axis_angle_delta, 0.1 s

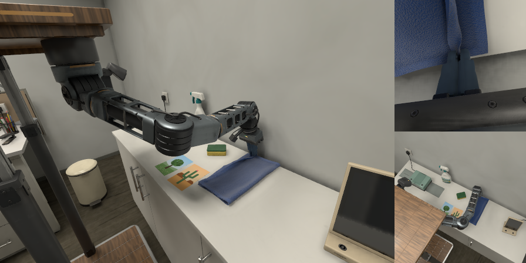R 862 -322 31, 24 -1 -97, 1 100 0, 4. Camera 245 -777 471, 52 76 -39, 80 -60 -9

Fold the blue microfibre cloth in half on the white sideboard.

position: 0.0 -0.1 0.1; rotation: -0.32 -0.93 -0.17 0.1; gripper: 0.6
